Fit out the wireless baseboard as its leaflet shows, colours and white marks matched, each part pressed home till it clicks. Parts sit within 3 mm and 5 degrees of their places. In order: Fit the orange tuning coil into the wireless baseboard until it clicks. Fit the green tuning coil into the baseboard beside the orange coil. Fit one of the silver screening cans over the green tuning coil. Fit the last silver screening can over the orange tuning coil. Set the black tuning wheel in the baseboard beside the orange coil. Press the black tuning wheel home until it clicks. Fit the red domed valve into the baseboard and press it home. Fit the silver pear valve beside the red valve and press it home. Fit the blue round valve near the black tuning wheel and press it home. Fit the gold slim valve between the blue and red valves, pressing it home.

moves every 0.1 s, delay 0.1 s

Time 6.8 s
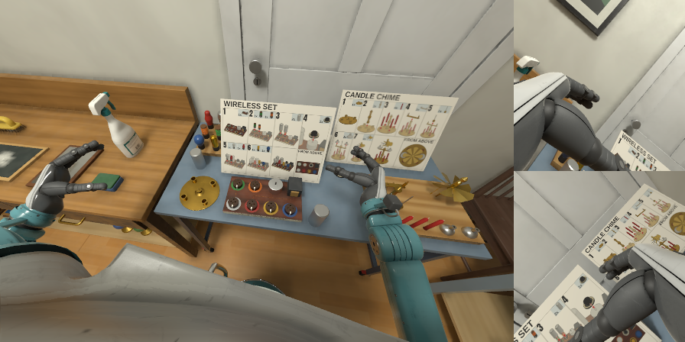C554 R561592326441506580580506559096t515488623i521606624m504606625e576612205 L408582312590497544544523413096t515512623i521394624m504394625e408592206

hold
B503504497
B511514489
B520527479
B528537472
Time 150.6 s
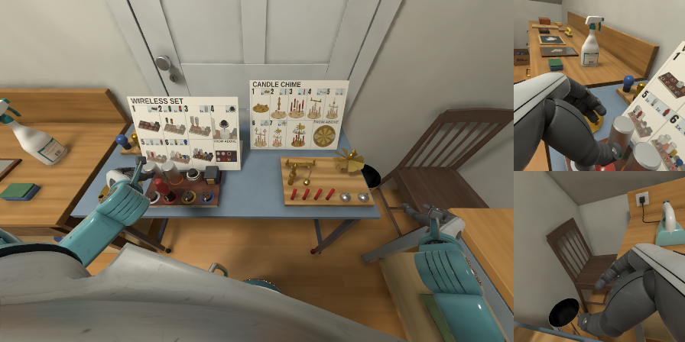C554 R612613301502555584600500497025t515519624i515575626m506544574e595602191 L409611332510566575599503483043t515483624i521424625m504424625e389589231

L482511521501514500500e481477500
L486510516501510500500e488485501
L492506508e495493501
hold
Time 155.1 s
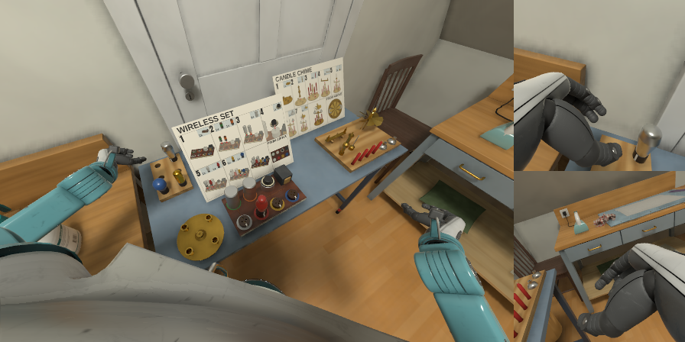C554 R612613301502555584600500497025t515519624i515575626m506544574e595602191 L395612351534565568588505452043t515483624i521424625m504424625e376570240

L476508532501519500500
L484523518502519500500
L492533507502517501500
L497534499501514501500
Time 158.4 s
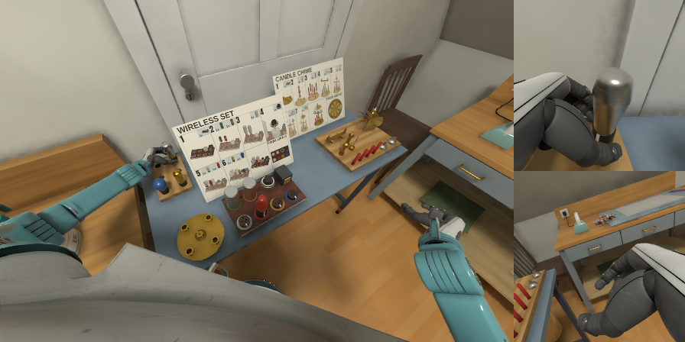C554 R612614301502555584600500497025t515519624i515575626m506544574e595602191 L407647377556564552564506423041t515482624i521426625m504425625e391587269

Lt500489500i500512500m500512500
Lt500490500i500505500m500506500
Lt500498499i500502499m501501499
Lt501490497i500507498m501503498
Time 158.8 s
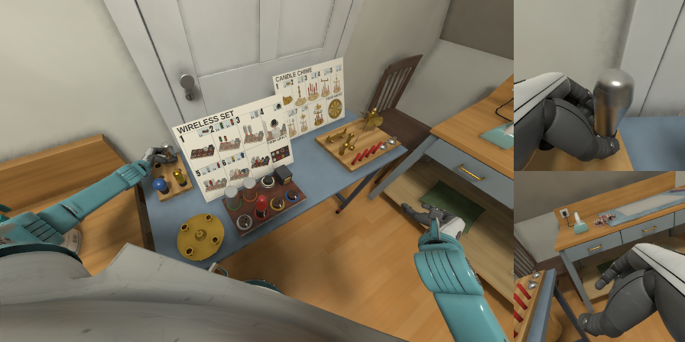C554 R612614301502555584600500497025t515519624i515575626m506544574e595602191 L407647377556564552564506423027t515475625i521433626m504433626e391587269

Lt501482494i499513496m501507497
Lt502479494i499514496
Lt502479494i499514496m500509497
hold
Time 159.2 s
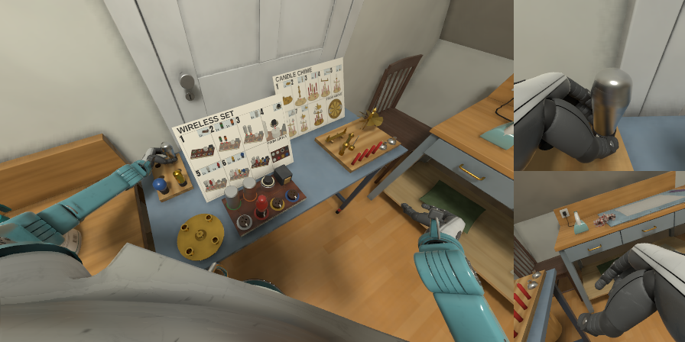C554 R612614301502555584600500497025t515519624i515575626m506544574e595602191 L407648377556564552564506423025t515474624i521434625m504433625e391587269

hold
hold
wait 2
L499494499
L499488498
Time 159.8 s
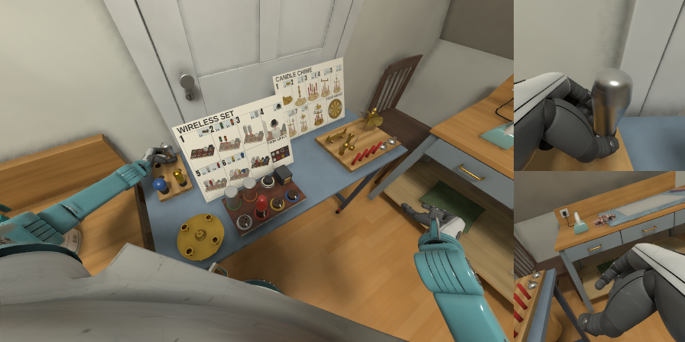C554 R612614301502555584600500497025t515519624i515575626m506544574e595602191 L407647376556564552564506423025t515474624i521435625m504434625e390587268

L500482499
L501480498
L503475493501499500500
L507474485500498500500e485488482
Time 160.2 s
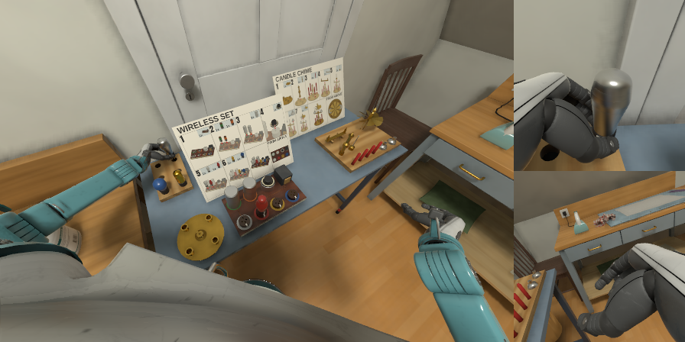C554 R612614301502555584600500497025t515519624i515575626m506544574e595602191 L407638375556564552564506424025t515474624i521435625m504434625e386583265

L513472474500497500500
L519472464500496500500
L521472459500495500500
L521471458500495500500
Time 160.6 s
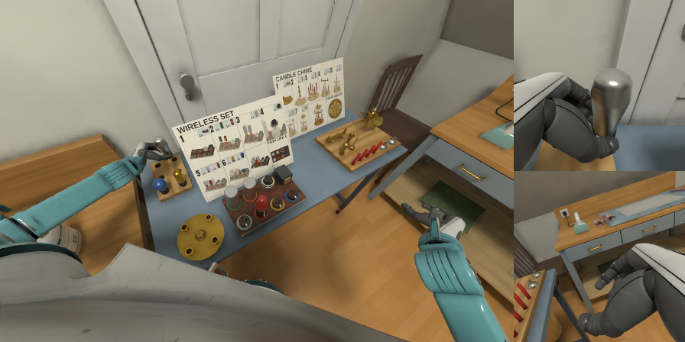C554 R612613301502555584600500497025t515519624i515575626m506544574e595602191 L414626362552565555569506428025t515474624i521435625m504434625e381580251

L522473457500494500500e499499464
L523476456500494500500
L526481455500493500500
L527489455500491500500e519519465
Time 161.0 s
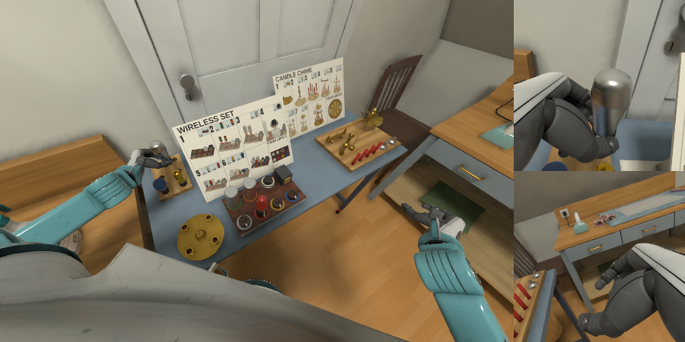C554 R612614301502555584600500497025t515519624i515575626m506544574e595602191 L424616344547565560575507434025t515474624i521435625m504434625e383581236

L527506459499489500500e529528467
L525521466499489500500e539532469
L521525475500491500500e539528474
L516521483500493500500e530520482
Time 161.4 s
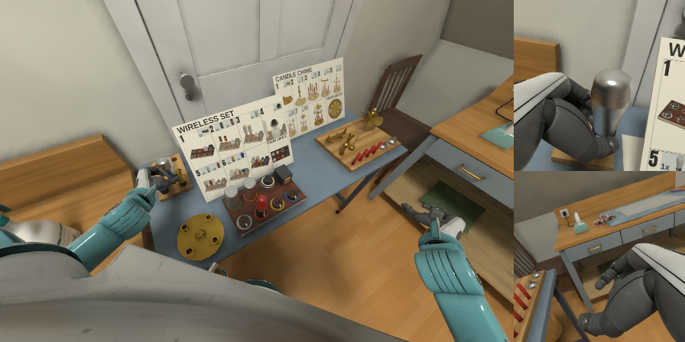C554 R612613301502555584600500497025t515519624i515575626m506544574e595602191 L433622329537565566584507446025t515474624i521435625m504434625e397593223

L509513491
hold
hold
hold
hold
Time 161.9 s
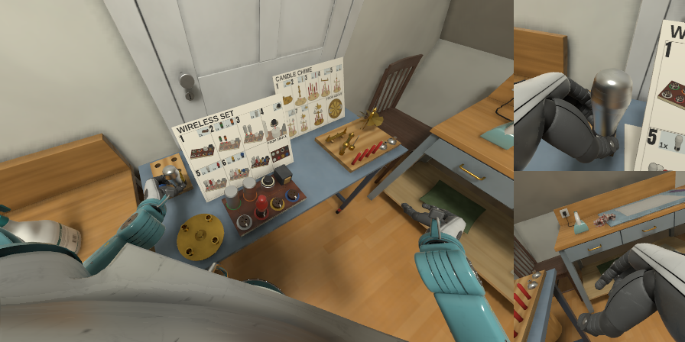C554 R612613301502555584600500497025t515519624i515575626m506544574e595602191 L435624327535565567586507449025t515474624i521435625m504434625e401595221

B499496500
B496487501
B492475501
B488462502
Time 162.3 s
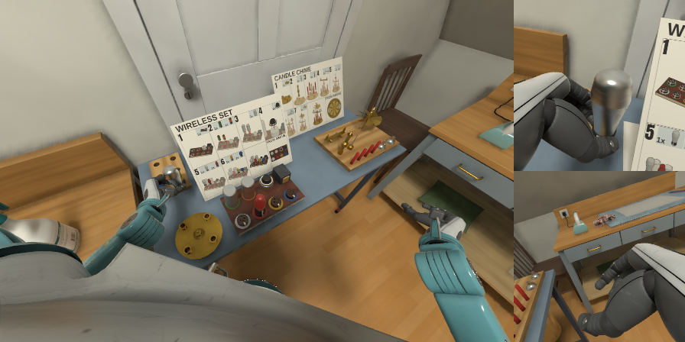C555 R613613301502555584600500497025t515519624i515575626m506544574e596602190 L436625327535565567586506449025t515474624i521435625m504434625e401595220

L502498499500499500500 B484452503
L502499499 B482446503
B481443503
B482444503
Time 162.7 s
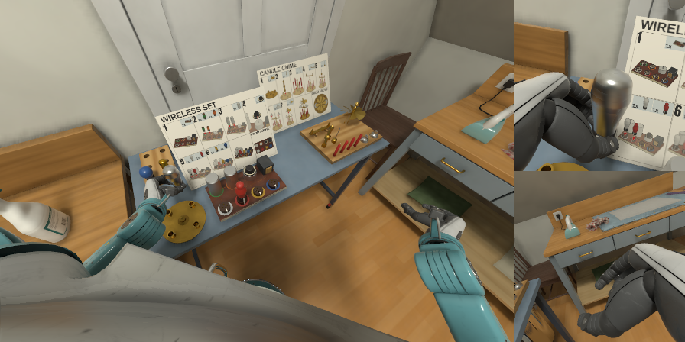C554 R612613301502555584600500497025t515519624i515575626m506544574e595602191 L436624327535565567586506450025t515474624i521435625m504434625e401596221

B483449503
B486456502
B489466501
B493479501
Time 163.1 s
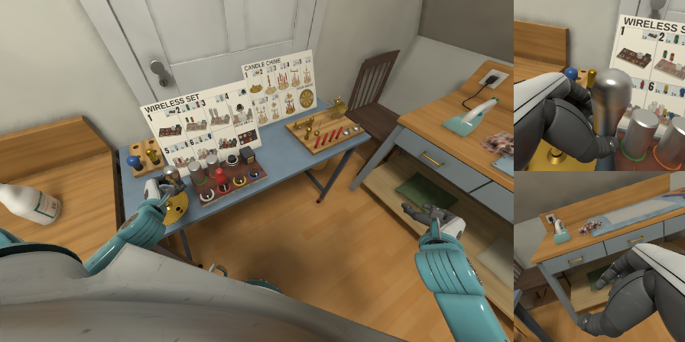C554 R612613301502555584600500497025t515519624i515575626m506544574e595602191 L435624327534565567586507450025t515474624i521435625m504434625e401596221

B497492501
hold
hold
hold
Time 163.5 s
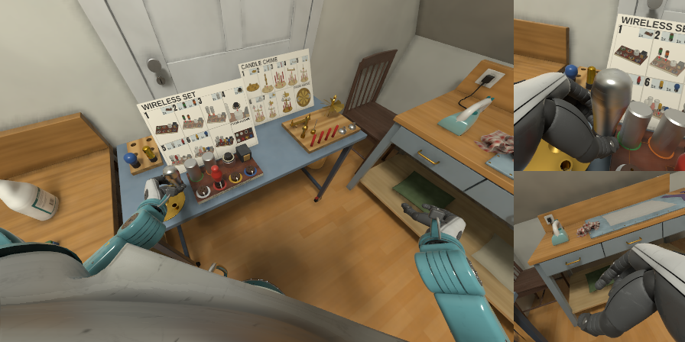C554 R612613301502555584600500497025t515519624i515575626m506544574e596602191 L436625327534565567586506450025t515474624i521435625m504434625e401596221

hold
Lt501478494m500507498
hold
hold
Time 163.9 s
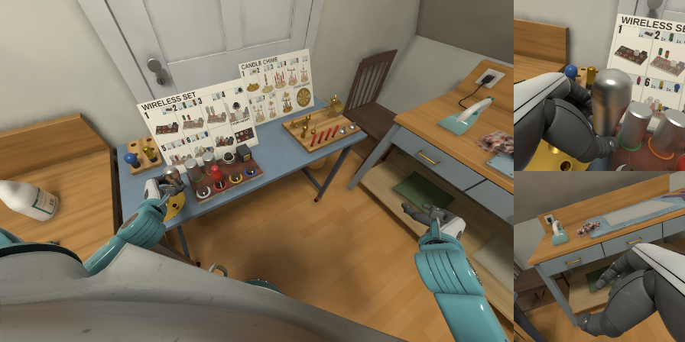C554 R612613301502555584600500497025t515519624i515575626m506544574e595602191 L436625327534565567586506450025t515474624i521435625m504434625e401596221

hold
L505501502500496500500
L511503505500492500500
L518504509500488500500
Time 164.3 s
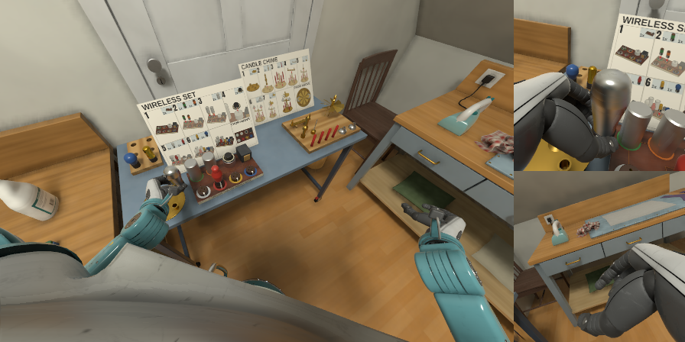C554 R612613301502555584600500497025t515519624i515575626m506544574e595602191 L437625328531565569589506455025t515474624i521435625m504433626e406599222

L521504510499485500500
L522504510499485500500e548525519
L521504509499486501500e538519522
L517504508500489500500e526513522
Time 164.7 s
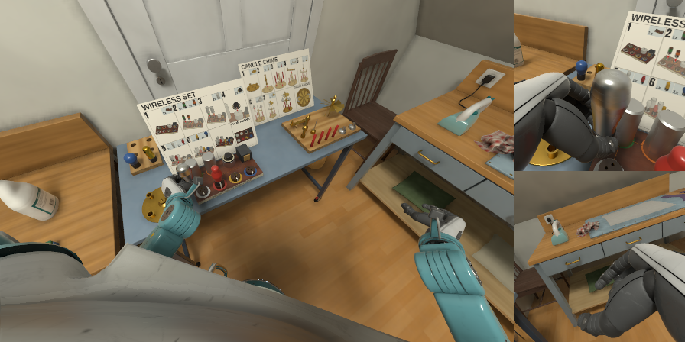C554 R612613301502555584600500497025t515519624i515575626m506544574e595602191 L445627332515566573596507474025t515474624i521435625m504433626e425610229

L513503506500492500500e518508518
L507501503500495500500e510503510
hold
hold
